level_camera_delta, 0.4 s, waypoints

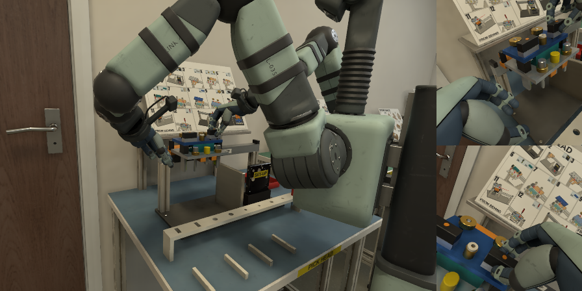R -3 115 738, -41 91 -1, -51 -23 83, 12, tips 13 27 104, 20 51 105, 6 51 105, -9 36 47. L -111 166 573, 53 82 21, 38 -1 -93, 24, tips 12 -21 104, 19 -58 105, 5 -58 105, -8 -34 55. Base. Camera 401, 1 21 98, 100 -5 0

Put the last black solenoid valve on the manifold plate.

R500506500500500500489t503516494i499493498m499493497r500500501 L500500500t500500500i500500500m501500500 B500500500
